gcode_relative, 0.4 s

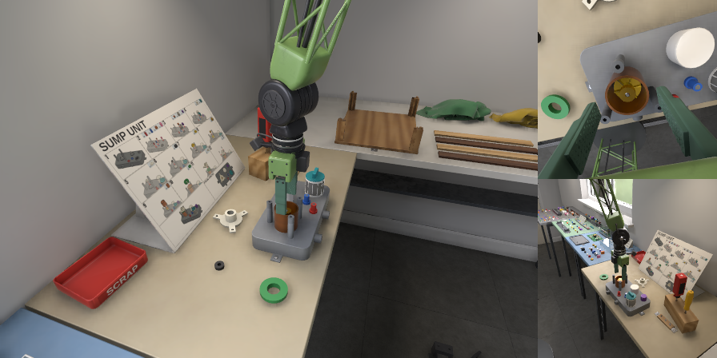R 750 14 114, 0 0 -100, 37 -93 0, 71. Camera 387 480 546, 56 -63 -53, -75 -66 -2

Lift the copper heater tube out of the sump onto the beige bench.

G91 G1 X0.4 Y1.0 Z-27.7
